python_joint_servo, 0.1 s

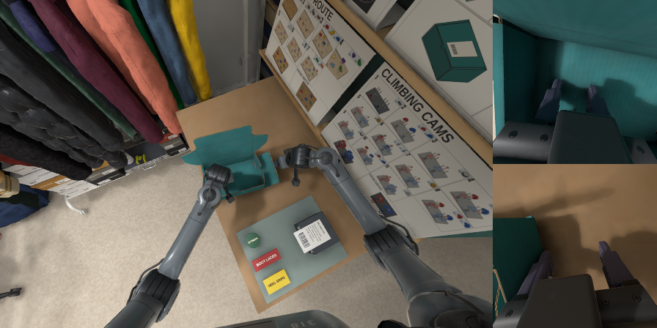R joints 14 24 -22 86 -51 -61 67, 513 -224 43, 32 4 -95, 12 -99 0, 71. L joints 10 2 -34 81 7 -79 34, 476 58 17, 21 3 -98, 12 -99 0, 40. Torso joints 768. Base. Head -9 69. Camera 216 -8 855, 36 -5 -93, -15 -99 0
right.servo_j([0.240, 0.423, -0.390, 1.503, -0.887, -1.063, 1.164])
right.gripper.move(0.071)
left.servo_j([0.169, 0.027, -0.589, 1.417, 0.121, -1.379, 0.590])
left.gripper.move(0.040)
torso.move(0.768)
base.move(0.000, 0.000, 0.000)
head.move(-0.151, 1.201)

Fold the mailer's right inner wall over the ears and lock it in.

right.servo_j([0.204, 0.447, -0.422, 1.605, -0.816, -1.072, 1.169])
right.gripper.move(0.072)
left.servo_j([0.162, 0.030, -0.591, 1.401, 0.120, -1.359, 0.590])
head.move(-0.150, 1.200)
